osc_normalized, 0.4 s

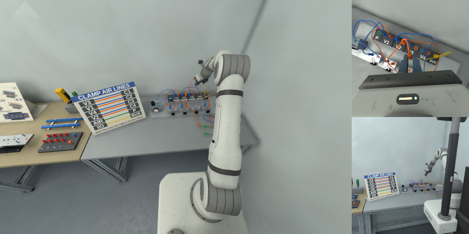R 795 -51 223, 42 24 -88, 51 -86 1, 11. Base. Camera 2 147 755, 65 -3 -76, -4 -100 0

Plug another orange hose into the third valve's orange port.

[0.245, -0.006, -0.359, 0.138, -0.245, -0.125, 1.00, 0.000, 0.000, 0.000]
